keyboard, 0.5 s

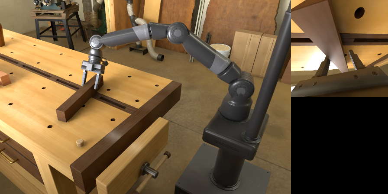R -289 596 1022, -21 86 -46, 95 7 -30, 61. Camera 1585, 0 55 84, 100 0 0

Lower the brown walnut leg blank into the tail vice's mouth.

> r1 k1 l3 x1
